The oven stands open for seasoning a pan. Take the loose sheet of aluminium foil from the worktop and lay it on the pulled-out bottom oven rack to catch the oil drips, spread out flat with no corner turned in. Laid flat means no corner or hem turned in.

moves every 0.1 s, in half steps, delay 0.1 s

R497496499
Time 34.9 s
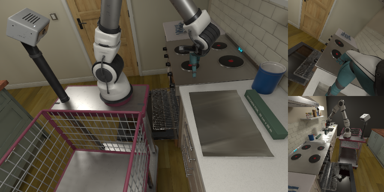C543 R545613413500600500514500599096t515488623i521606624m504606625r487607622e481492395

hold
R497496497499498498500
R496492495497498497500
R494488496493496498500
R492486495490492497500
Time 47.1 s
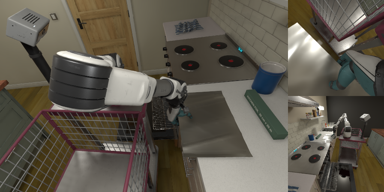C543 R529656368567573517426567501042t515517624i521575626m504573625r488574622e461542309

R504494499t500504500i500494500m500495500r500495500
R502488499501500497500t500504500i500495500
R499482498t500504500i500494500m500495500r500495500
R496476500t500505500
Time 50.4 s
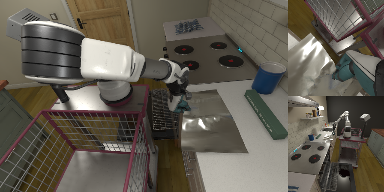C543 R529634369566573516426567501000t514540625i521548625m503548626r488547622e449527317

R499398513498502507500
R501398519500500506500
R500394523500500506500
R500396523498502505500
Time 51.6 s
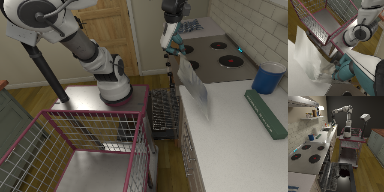C543 R523578397558581510419558501000t514540625i521548625m503548626r488547622e442505339

R460492598
R460498598500502500500
R461498596500502500500
R458498599
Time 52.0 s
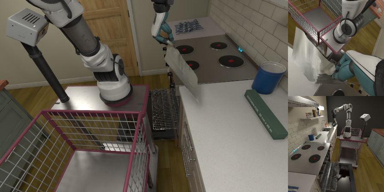C543 R515576419558581508419558503000t514540625i521548625m503548626r488547622e446498350

R458498599501502497500
R458498599
R459498601500502500500
R460498600500502500500
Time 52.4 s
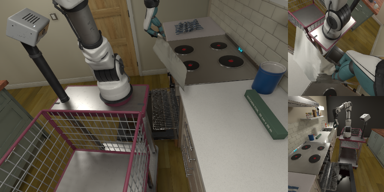C543 R507576440559580506419559504000t514540625i521548625m503548626r488547622e450492365

R462498598502504499500
R459496596
R459496601500502500500
R460496598499502498500
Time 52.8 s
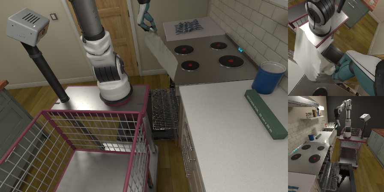C543 R498576462559580505420559505000t514540625i521548625m503548626r488547622e451487384

R460498598
R459498596502502499500
R458498599500502500500
R458500599500502500500
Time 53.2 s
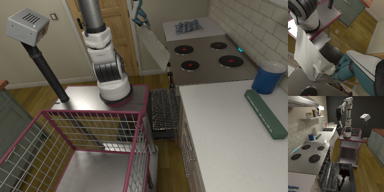C543 R490577484560580503420560506000t514540625i521548625m503548626r488547622e449485404

R459504596500502500500
R458520593
R459538584501502497500
R464558569
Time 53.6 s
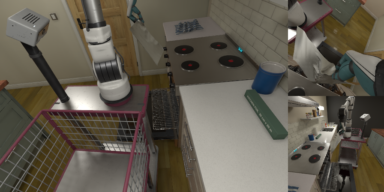C543 R482580505560580501420560507000t514540625i521548625m503548626r488547622e445488424

R466578553500500500500
R475586531
R480588516
R486574507
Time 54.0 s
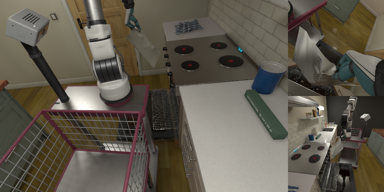C543 R476598515561580500421560507000t514540625i521548625m503548626r488547622e442492439

R490560502
R493536498
R496520500
R496508500
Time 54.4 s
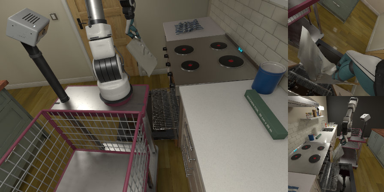C543 R474609516561580501421560507000t514540625i521548625m503548626r488547622e442495445

hold
hold
hold
R499498498
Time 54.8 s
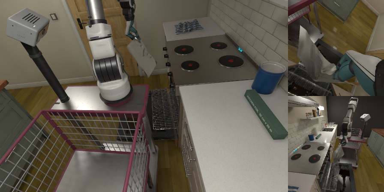C543 R473610516561580501421560507000t514540625i521548625m503548626r488547622e442495445

hold
hold
hold
hold
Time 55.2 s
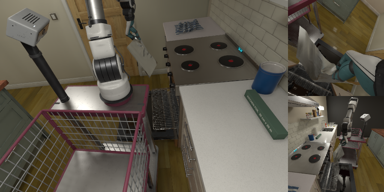C543 R474610516560580501421560507000t514540625i521548625m503548626r488547622e442495445

hold
hold
hold
R501504497
R504514499
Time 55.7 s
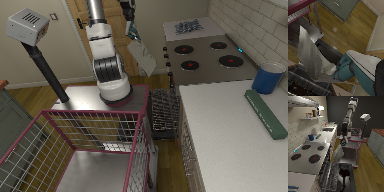C543 R474611516561580501421560507000t514540625i521548625m503548626r488547622e442495445

R508532499502500499500
R514548497
R520568497501500497500
R525584497503498497500
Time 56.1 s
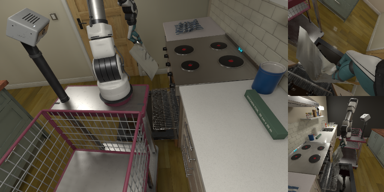C543 R477622516561579501421561508000t514540625i521548625m503548626r488547622e443498452

R526592495
R528598496503498497500e521544569
R528598496e526550569
R526598497501498497500
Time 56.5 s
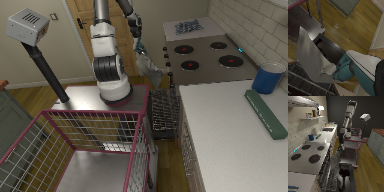C543 R483644516563578503422562508000t514540625i521548625m503548626r488547622e448508467

R528596496503498497500
R528598496
R528598496504498499500
R529600498
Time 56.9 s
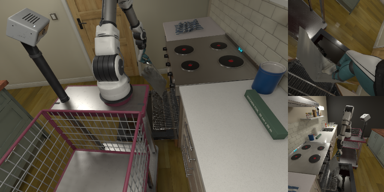C543 R490666515564577505423564508000t514540625i521548625m503548626r488547622e459521480

R528598496503498497500
R528596496503498497500
R528600496503498497500
R526598497
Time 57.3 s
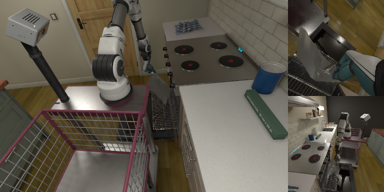C543 R497688515566575507425565508000t514540625i521548625m503548626r488547622e471539490

R528598496504498499500
R527596498504498499500
R529600498503498497500
R523598498503498497500
